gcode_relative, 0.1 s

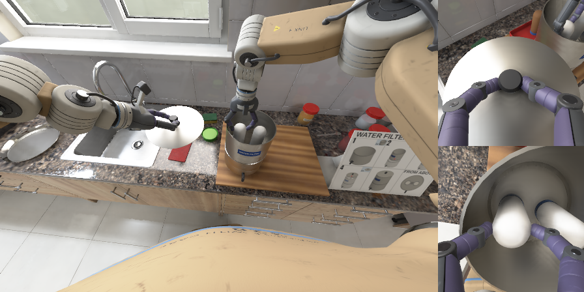R 469 -137 281, 0 0 -100, -8 -100 0, 43, tips 0 -29 146, 0 30 146. L 447 101 371, 51 -54 -67, -72 -69 0, 20, tips 0 18 145, 0 -18 145. Base. Head -7 54. Camera 89 -8 708, 58 -7 -82, -12 -99 0

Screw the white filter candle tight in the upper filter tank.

T1 G91 G1 X0.0 Y0.0 Z0.0 A0.0 B0.1 C-12.0 S27.5
T1 M100 (thumb) 0.0 -1.1 0.5
T1 M100 (index) 0.0 1.5 1.0
T2 G91 G1 X0.0 Y0.0 Z0.0 A0.0 B0.0 C0.0 S5.1
